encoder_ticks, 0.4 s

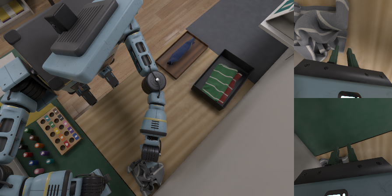R joints 130 49 -119 99 -84 71 -35, 525 -302 108, 4 -1 -100, -99 16 -4, 26. L joints 99 -11 -83 41 77 -81 -60, 577 -84 35, -1 -10 -99, -93 37 -3, 26. Torso joints 425. Base. Camera 583 -85 1004, -24 23 -94, 69 72 0
3526,2610,698,3169,1087,2857,1651,26,3177,1924,1103,2520,2920,1127,1363,26,425,0,0,2048

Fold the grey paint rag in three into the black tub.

3526,2610,698,3169,1087,2857,1651,26,3165,1905,1103,2469,2914,1144,1333,26,425,0,0,2048
